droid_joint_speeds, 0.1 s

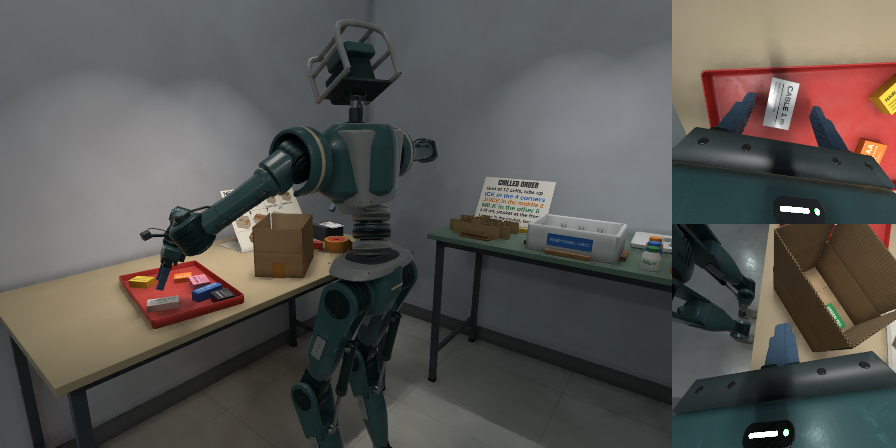R joints 69 88 -84 125 120 -56 -88, 324 -234 230, 0 67 -74, 94 25 23, 0. L joints 24 56 -37 99 -144 89 92, 447 431 90, 16 35 -92, 90 -44 -1, 76. Torso joints 467. Base. Camera -714 955 552, 63 -74 -24, -76 -65 0

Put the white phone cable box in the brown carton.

[0.00, 0.00, 0.00, 0.00, 0.00, 0.00, 0.00, 1.00, -0.16, -0.21, -0.16, -0.36, -0.26, -0.44, -0.02, 0.30, 0.000, 0.000, 0.000, 0.00]
